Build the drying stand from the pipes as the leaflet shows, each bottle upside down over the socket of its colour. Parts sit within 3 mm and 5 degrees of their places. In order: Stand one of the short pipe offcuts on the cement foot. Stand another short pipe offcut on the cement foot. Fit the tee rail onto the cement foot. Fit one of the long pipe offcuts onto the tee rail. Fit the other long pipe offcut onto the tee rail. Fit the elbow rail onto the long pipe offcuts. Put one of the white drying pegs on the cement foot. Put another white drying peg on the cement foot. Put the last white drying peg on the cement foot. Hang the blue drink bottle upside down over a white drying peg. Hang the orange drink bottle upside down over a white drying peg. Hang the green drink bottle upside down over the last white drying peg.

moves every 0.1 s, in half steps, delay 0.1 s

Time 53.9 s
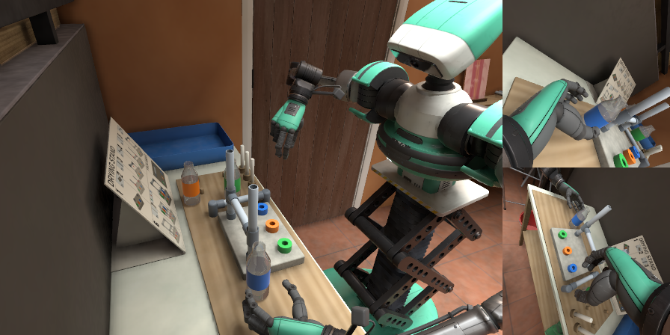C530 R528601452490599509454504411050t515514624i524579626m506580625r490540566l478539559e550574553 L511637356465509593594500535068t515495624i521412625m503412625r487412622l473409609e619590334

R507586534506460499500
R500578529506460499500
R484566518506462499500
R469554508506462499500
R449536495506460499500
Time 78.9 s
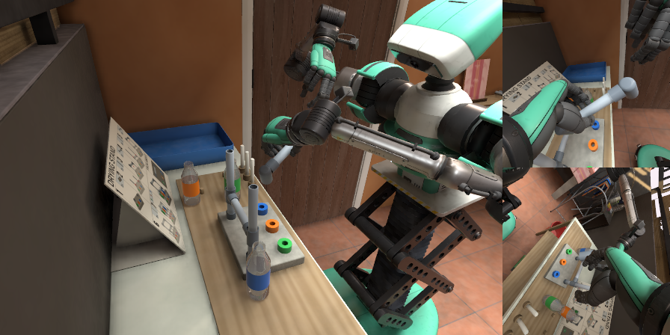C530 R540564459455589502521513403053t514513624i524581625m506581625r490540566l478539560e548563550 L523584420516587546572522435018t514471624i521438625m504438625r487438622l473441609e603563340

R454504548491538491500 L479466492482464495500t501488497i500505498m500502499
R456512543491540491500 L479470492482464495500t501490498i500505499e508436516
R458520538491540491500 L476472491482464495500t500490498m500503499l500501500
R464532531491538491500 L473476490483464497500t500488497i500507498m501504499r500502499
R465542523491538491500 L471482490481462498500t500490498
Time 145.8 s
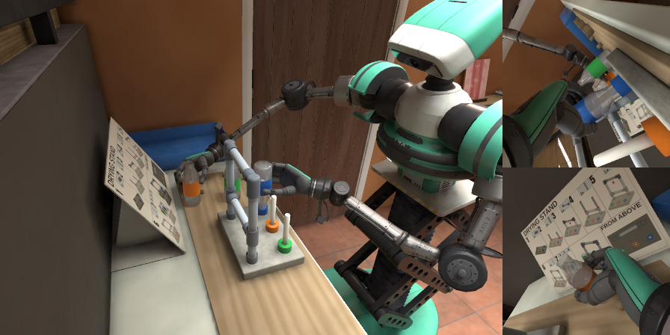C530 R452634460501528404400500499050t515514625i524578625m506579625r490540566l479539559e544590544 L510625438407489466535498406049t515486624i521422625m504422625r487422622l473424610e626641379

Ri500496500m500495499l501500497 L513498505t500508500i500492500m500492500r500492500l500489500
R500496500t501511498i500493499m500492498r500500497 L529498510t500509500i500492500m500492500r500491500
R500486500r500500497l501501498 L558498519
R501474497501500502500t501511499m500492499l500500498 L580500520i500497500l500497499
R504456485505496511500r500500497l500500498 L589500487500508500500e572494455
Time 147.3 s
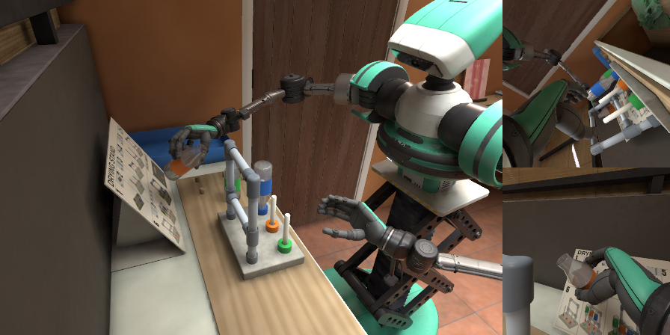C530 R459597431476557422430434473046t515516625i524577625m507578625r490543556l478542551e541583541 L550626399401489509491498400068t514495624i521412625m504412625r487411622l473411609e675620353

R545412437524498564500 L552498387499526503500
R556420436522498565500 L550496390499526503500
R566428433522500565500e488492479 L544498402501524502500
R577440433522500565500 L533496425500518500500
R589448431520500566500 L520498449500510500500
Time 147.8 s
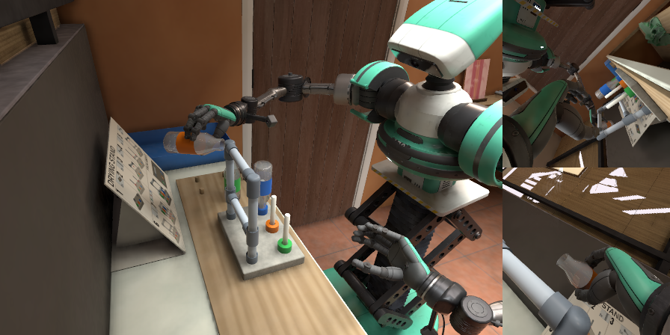C530 R471577416445550433474414456046t515516625i524577625m507578625r489543556l478542551e538581537 L563626374406489531469498405068t514495624i521412625m504412625r487411622l473411609e681611349

R600462435520500566500 L510498473
R609472440520502566500e487494473
R612488451520506566500e487492473 L499498498501500502500
R610502461522510565500
R600522477525514561500
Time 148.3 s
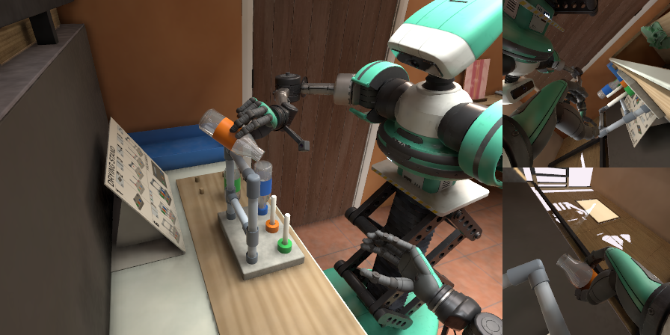C530 R496569402421523443520422441046t515516625i524577625m507578625r489543556l478542551e535579530 L564626369407488534466498406068t514495624i521412625m504412625r487411622l473411609e680609347

R585532493526520559500 L500498500
R565550511529528552500
R547562524534534548500e496504482
R531570536538538544500e497504488
R521572545541538540500e498508492
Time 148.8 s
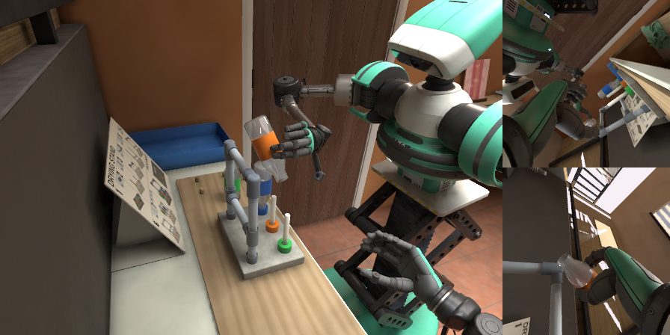C530 R513579404406494465534455418046t516516625i524577625m507578625r489543556l478542551e533581525 L564625369407488534466498406068t514495624i521412625m504412625r487411622l473411609e680609347

R519572549543536535500e500514496
R517564550541534531500e500512496
R514554544536530525500e500510496
R513544536531524519500e499510494
R508534523519514511500
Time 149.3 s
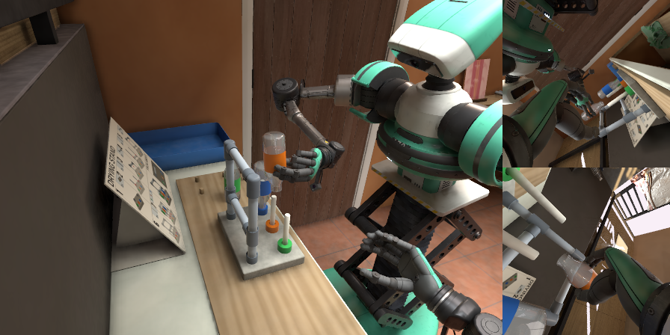C530 R517593415404477486516490402046t516516625i524577625m507578625r489543556l478542551e533583523 L564625369407488534466498406068t514495624i521412625m504412625r487411622l473411609e680609347

R506530513509506505500
R503518505503502501500
R501506502
hold
hold
R496506502497500504500
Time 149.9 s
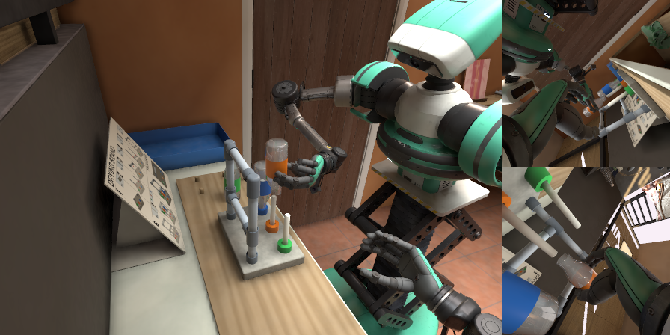C530 R518599418404473490510500401046t516516625i524577625m507578625r489543556l478542551e533586523 L564625369407488534466498406068t514495624i521412625m504412625r487411622l473411609e680609347

R495514504494500507500
R495522504
R498528501
R500544500
R500560500e502524486
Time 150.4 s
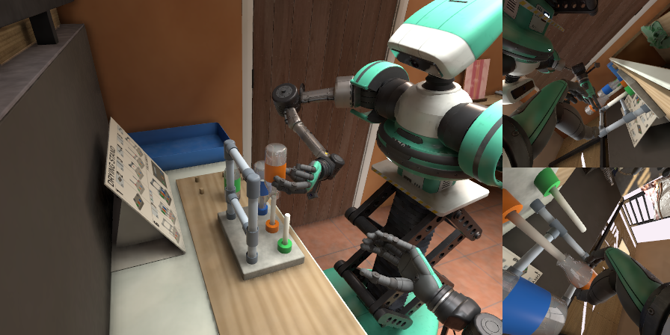C530 R517604419405470491510498401046t516516625i524577625m507578625r489543556l478542551e534588523 L564625369407488534466498406068t514495624i521412625m504412625r487411622l473411609e680609347

R501568502e501526484
R501568502e503528483
R501564502e507530486
R500556500e507524486
R500542500
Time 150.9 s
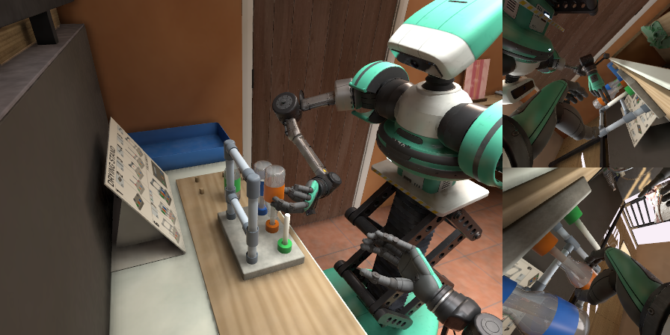C530 R517620419405469491510498401046t516516625i524577625m507578625r489543556l478542551e535595519 L564625369407488534466498406068t514495624i521412625m504412625r487411622l473411609e680609347

R500528500
R500518500
R500514500
R501508502
hold
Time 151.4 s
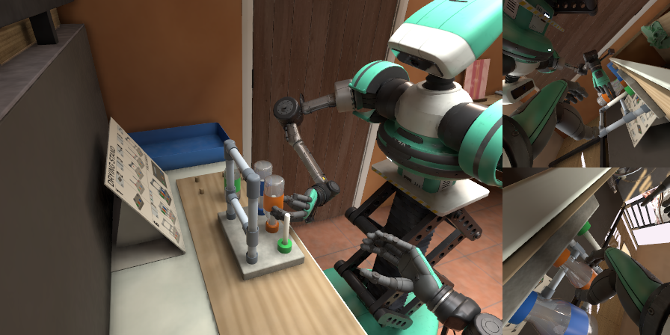C530 R517626419405470491510498401046t516516625i524577625m507578625r489543556l478542551e536599517 L564625369407488534466498406068t514495624i521412625m504412625r487411622l473411609e680609347

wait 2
Rt500509499i499496500m500495499
Rt500503500i500499500m500498500
Rt500499500i500501500m500501500
Rt500499500i500501500m500501500
Rt500498500i500502500m500502500
Rt500498500i500503500m500502500
Rt501494500i500506500m500505500r500499501l500499501
Rt500491500i500508500m500508500r500499502l501498505
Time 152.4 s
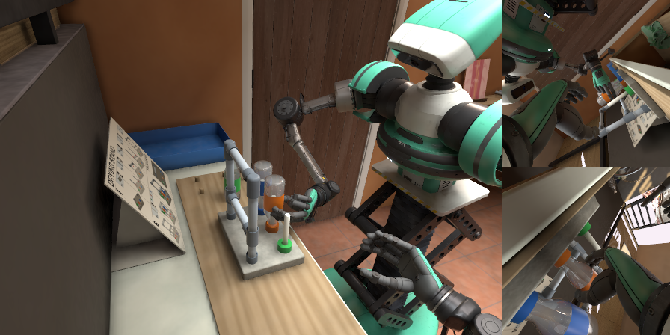C530 R517627419405470491510498401053t515513625i524580625m507581626r489543556l478542551e536599517 L564625369407488534466498406068t514495624i521412625m504412625r487411622l473411609e680609347

Rt500493500r500498506l500499503
Ri500504500r500499504l501498505
R502498499r500499507l500500503
R513498500
R530500503r500499503l501500502
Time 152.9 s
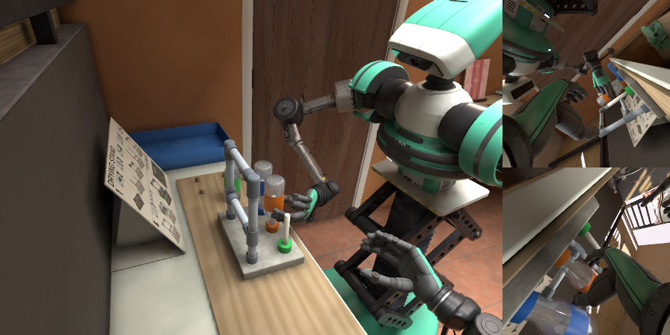C530 R517626419405470491510498400068t515505625i524588625m507589626r490541563l478540557e536599517 L564625369407488534466498406068t514495624i521412625m504412625r487411622l473411609e680609347

R560500505r500500502l501500501
R584492509l501500501e504522485
R595462513l500500501e501512488
R589434515502498499500e497500495
R573438505511492490500l500499501e498490501
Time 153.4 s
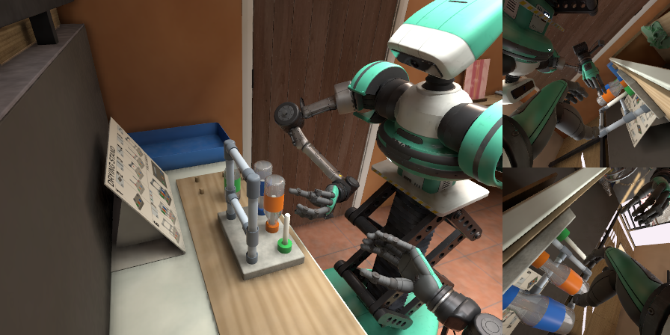C530 R533624421405470491510498401069t515505625i524588625m507589626r490541566l479540558e537602515 L564626369407488534466498406068t514495624i521412625m504412625r487411622l473411609e680609347

R561470489523486478500e493486499
R546520471531478468500e494486496
R537562462534472460500e494486496 L500500500
R537584462534470455500
R545584468532470451500
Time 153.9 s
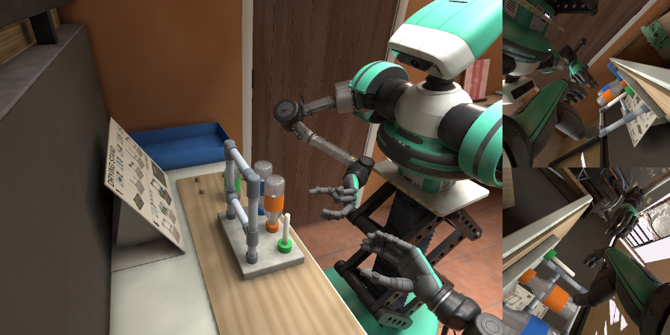C530 R548625415404497471528515405069t515505625i524588625m507589626r490541566l478539559e535600515 L564625369407488534466498406068t514495624i521412625m504412625r487411622l473411609e680609347

R557578475529470449500
R565568483524472444500
R574556487521472441500e493482499
R578546492518472440500
R583532494514474440500
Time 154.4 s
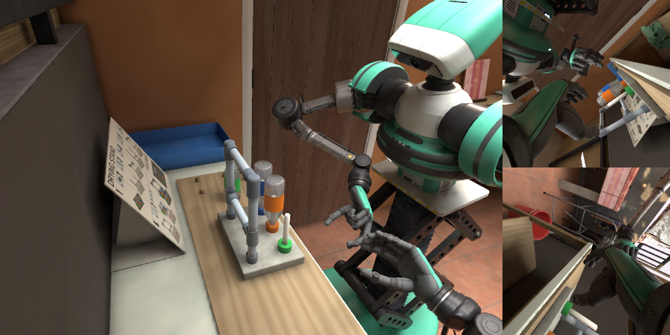C530 R562643409421541454556516418069t515505625i524588625m507589626r490541566l478539559e535598514 L564625369407488534466498406068t514495624i521412625m504412625r487411622l473411609e680609347

R585520497511476439500
R588502498508478437500
R586488499505480436500
R583474498500482436500
R579462498499482436500
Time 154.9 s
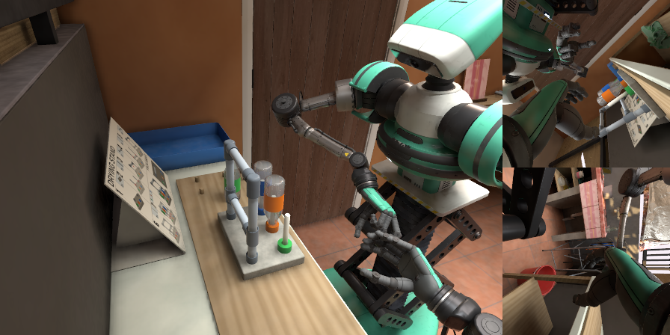C530 R588648408468578446574484434069t515505625i524588625m507589626r490541566l478539559e534595514 L564625369407488534466498406068t514495624i521412625m504412625r487411622l473411609e680609347

R574448498496484436500
R570436498493486435500
R559426499492488435500
R550416498487488435500
R537406498485490436500
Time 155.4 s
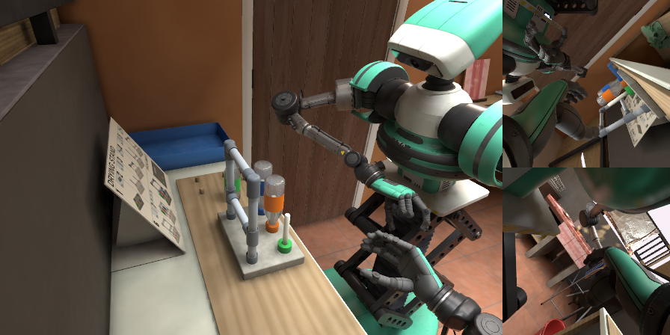C530 R606635408516580442564447444069t515505625i524588625m507589626r490541566l478539559e533593515 L564625369407488534466498406068t514495624i521412625m504412625r487411622l473411609e680609347

R526400499483492437500
R512394501482494438500
R499392503479496437500
R482390504477500438500
R468390506475502439500
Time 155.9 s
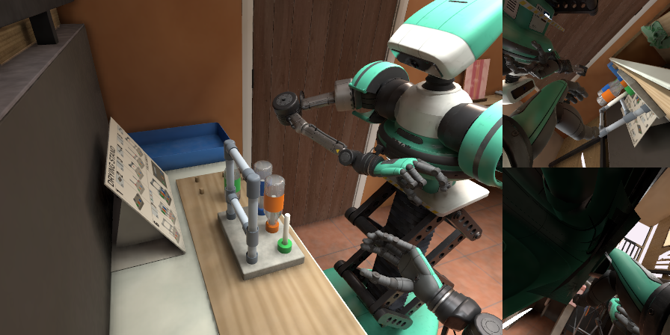C530 R613605408559546434524412460069t515505625i524588625m507589626r490541566l478539559e535595519 L564625369407488534466498406068t514495624i521412625m504412625r487411622l473411609e680609347

R451394512472506440500
R436398515470510441500
R421406520470514441500
R409414523470516441500
R400426527472520445500
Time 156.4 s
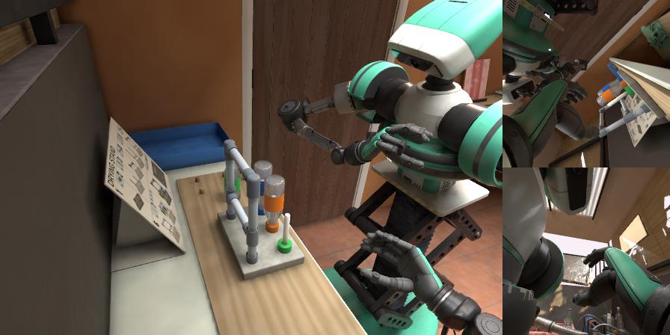C530 R598578411566496425474405482069t515505625i524588625m507589626r490541566l478539559e541604527 L564625369407488534466498406068t514495624i521412625m504412625r487411622l473411609e680609347

R393438531472524447500
R387450533473526448500
R383462538475530448500
R380474541478532449500
R381484543480534449500
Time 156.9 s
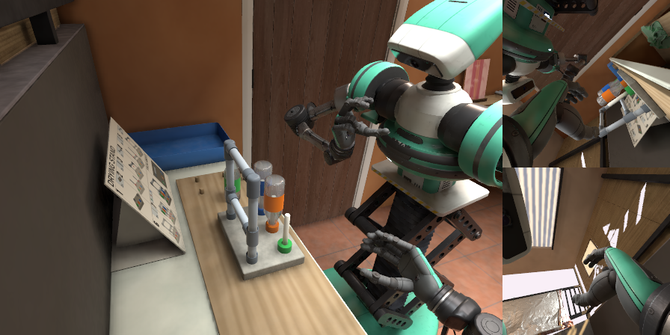C530 R569562420538454420434426512069t515505625i524588625m507589626r490541566l478539559e549612534 L564625369407488534466498406068t514495624i521412625m504412625r487411622l473411609e680609347

R383498547484536452500
R382510549486538451500e525516515
R384524550489538450500e522512514
R387534551491538449500
R394546552498540448500
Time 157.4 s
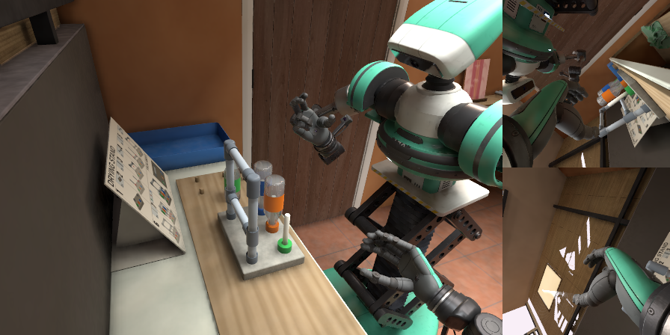C530 R537563433490438422418461542069t515505625i524588625m507589626r490541566l478539559e556616539 L564625369407488534466498406068t514495624i521412625m504412625r487411622l473411609e680609347

R400556554501540446500
R410568554506538446500
R418576552509536445500e515508508
R429582551514536445500e512506506
R438582551518536445500e510506502
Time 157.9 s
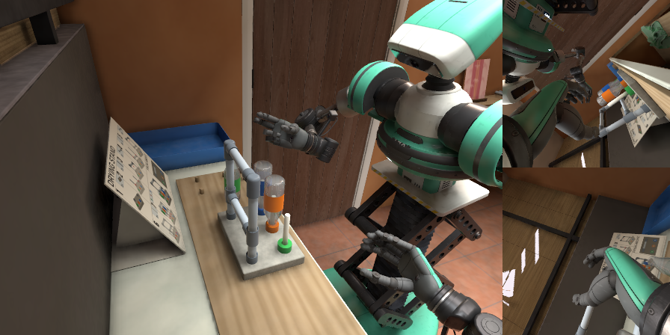C530 R512580447441456432426496567069t515505625i524588625m507589626r490541566l478539559e561618542 L564625369407488534466498406068t514495624i521412625m504412625r487411622l473411609e680609347

R455582555524536449500e511506504
R470578558530536451500e510502506
R481578562533534453500e511506504
R484576561534534455500e524524495
R485586553531530459500e543548484
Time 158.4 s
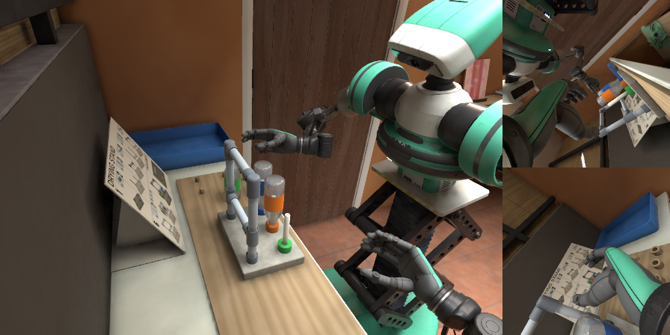C530 R502602462414501450450505586069t515505625i524588625m507589626r490541566l478539559e563619544 L564625369407488534466498406068t514495624i521412625m504412625r487411622l473411609e680609347

R487592542526526466500e561558475
R490600527516516477500e571556477
R495596513507508488500e558538488
R501576506
R501548502
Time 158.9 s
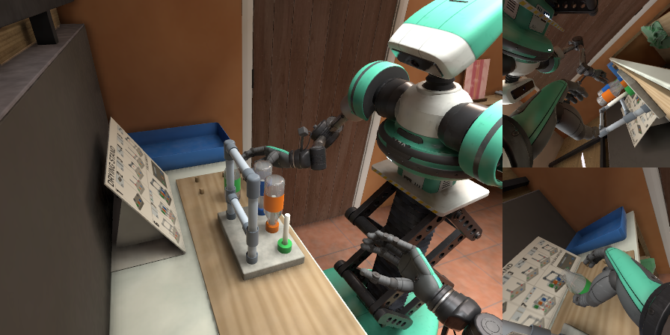C530 R499624471410527465464500593069t515505625i524588625m507589626r490541566l478539559e577630541 L564625369407488534466498406068t514495624i521412625m504412625r487411622l473411609e680609347

R500522500
hold
hold
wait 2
R496500500500496500500
R489504501500490500500
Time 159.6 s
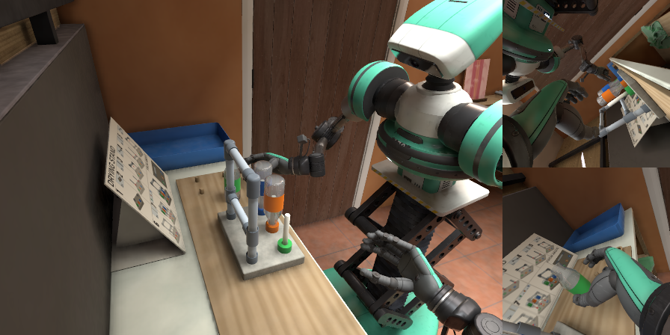C530 R499631471410527466465500594069t515505625i524588625m507589626r490541566l478539559e579631541 L564625369407488534466498406068t514495624i521412625m504412625r487411622l473411609e680609347

R477510502500484500500
R467514500502478499500
R456516492502484499500
R453516480500492500500
R458514478
